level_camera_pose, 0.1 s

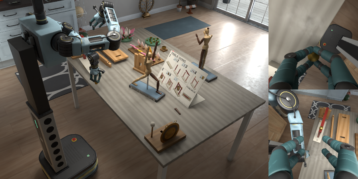R -276 737 1694, -47 78 41, 65 0 76, 44, tips 19 -30 130, 19 30 131, -19 30 131, -19 -30 131. L -297 1174 1601, 0 100 0, -45 0 -89, 0, tips 19 6 130, 19 -6 130, -19 -6 129, -19 7 129. Base. Camera 1266, 1 62 79, 100 -1 0
R431684674453578541565500576044t500500500i500500500m500500500r500500500 L426794650500600500455500411000t500500500i500500500m500500500r500500500 B500500500

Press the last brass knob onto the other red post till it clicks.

R432684673453578541565500576044m500501500r500499500 L427794650500600501455500411000t499489495i500516491m500514492r500486492 B501499499
